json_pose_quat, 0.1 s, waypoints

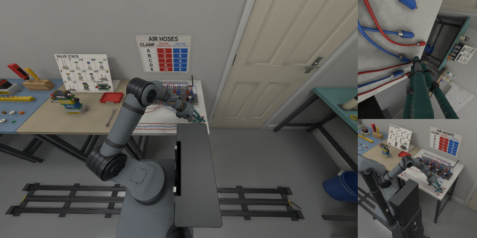R -212 -406 879, -71 0 -71, -36 -87 35, 21. Base. Head -89 52. Camera -59 93 1547, 1 -61 -79, -100 -1 0
{"arm": {"position": [-0.212, -0.406, 0.879], "rotation": [0.096, 0.893, -0.239, -0.369], "gripper": 0.021}, "base": [0.000, 0.000, 0.000], "head": [-1.560, 0.908]}

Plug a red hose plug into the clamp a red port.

{"arm": {"position": [-0.216, -0.406, 0.870], "rotation": [0.099, 0.893, -0.238, -0.370], "gripper": 0.020}, "head": [-1.559, 0.908]}
